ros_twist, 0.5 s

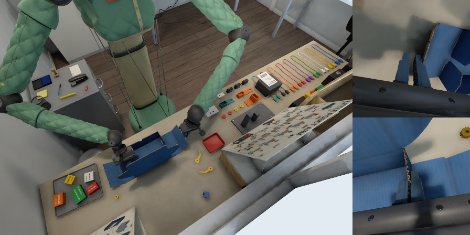R 697 -349 47, 63 -1 -78, -2 -100 0, 2. L 681 10 53, -1 -30 -95, -3 -95 30, 9. Base. Camera 1050 -217 1033, -45 22 -87, 50 86 -4

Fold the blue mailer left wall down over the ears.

right_twist: {linear: {x: 0.000, y: 0.000, z: 0.000}, angular: {x: 0.00, y: 0.00, z: 0.00}}
right_gripper: {position: 0.001}
left_twist: {linear: {x: -0.002, y: -0.087, z: 0.074}, angular: {x: -0.05, y: 0.01, z: 0.00}}
left_gripper: {position: 0.010}
cmd_vel: {linear: {x: 0.000, y: 0.000}, angular: {z: 0.000}}
